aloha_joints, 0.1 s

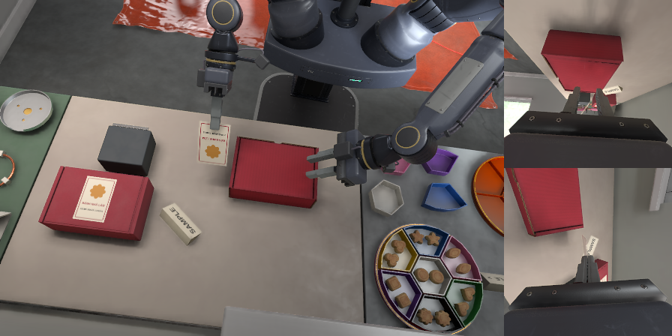R joints -3 12 -17 121 67 1 -1, 508 -294 182, 71 5 -71, 71 4 71, 0. L joints -11 50 3 84 33 43 81, 539 -57 126, 3 -71 -71, 100 5 0, 30. Torso joints 384. Base. Camera 896 -189 811, -43 -1 -90, -17 98 7
[-0.194, 0.871, 0.048, 1.473, 0.573, 0.746, 1.420, 0.27, -0.046, 0.202, -0.298, 2.115, 1.167, 0.022, -0.018, 0.00, 0.384, 0.000, 0.000, 0.000]

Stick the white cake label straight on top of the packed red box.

[-0.194, 0.871, 0.048, 1.473, 0.573, 0.747, 1.420, 0.27, -0.051, 0.231, -0.113, 2.149, 1.249, -0.148, 0.011, 0.00, 0.384, 0.000, 0.000, 0.000]
